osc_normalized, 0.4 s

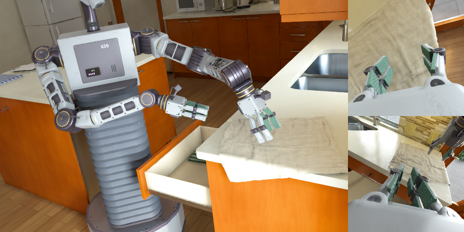R 534 381 985, 43 85 -31, 89 -45 0, 20. L 807 540 983, 31 34 -89, 74 -67 0, 80. Camera 1808 94 1546, -91 12 -39, 19 97 -14

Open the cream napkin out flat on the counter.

[0.002, -0.002, 0.002, 0.000, 0.000, 0.000, 0.65, 0.003, 0.003, -0.206, 0.000, 0.000, 0.000, -0.44]
